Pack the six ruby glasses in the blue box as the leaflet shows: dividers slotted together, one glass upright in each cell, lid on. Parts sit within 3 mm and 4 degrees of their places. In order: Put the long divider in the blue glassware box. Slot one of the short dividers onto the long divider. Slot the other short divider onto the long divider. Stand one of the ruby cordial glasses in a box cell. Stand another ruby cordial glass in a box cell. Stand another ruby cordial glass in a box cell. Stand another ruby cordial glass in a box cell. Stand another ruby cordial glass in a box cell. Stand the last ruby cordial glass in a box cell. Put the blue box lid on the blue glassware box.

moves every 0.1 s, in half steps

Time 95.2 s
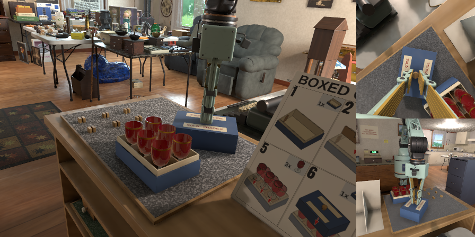C523 R523568418500600500490500401020e428429373

R499462498500502500500
R495430494500512500500
R489410491500524500500
R478398477500532500500
R467404462500538503500
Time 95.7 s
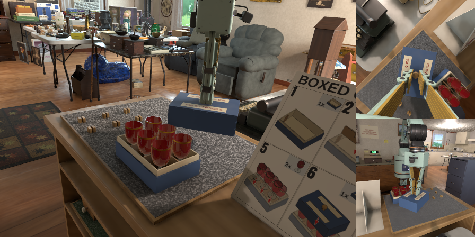C523 R520550415502600501475501403020e423414370

R453426446500538503500
R441446432498538504500
R432468424498538504500
R428486423500538506500
R426500421498538507500
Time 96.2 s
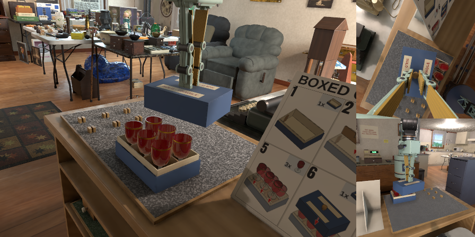C523 R505537398502600502443503418020e412388359

R430504423497536505500
R440512433497528505500
R450518445497520505500
R470520465498512504500
R484520482
